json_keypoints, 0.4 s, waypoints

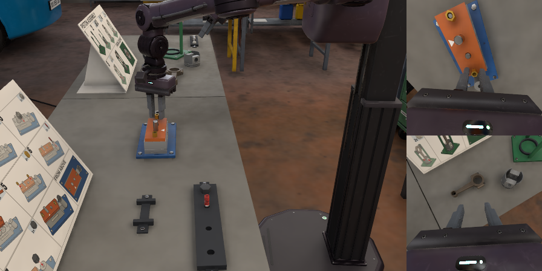R 463 -370 200, 51 -19 -84, -34 -94 0, 45. L 575 157 78, 0 0 -100, 94 -33 0, 21. Base. Camera 369 1248 576, 5 -89 -46, -100 -6 0
{"right": {"points": [402.0, -347.6, 300.4, 474.5, -339.7, 199.8, 452.4, -400.5, 199.9]}, "left": {"points": [575.0, 157.4, 198.2, 594.6, 150.2, 78.2, 555.5, 163.8, 78.2]}, "base": [0.0, 0.0, 0.000]}

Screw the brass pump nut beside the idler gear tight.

{"right": {"points": [401.9, -347.8, 300.5, 474.3, -339.1, 199.8, 452.3, -400.0, 199.6]}, "left": {"points": [575.1, 157.9, 198.1, 593.3, 168.4, 78.1, 557.6, 147.6, 78.0]}, "base": [0.1, -0.1, -0.001]}
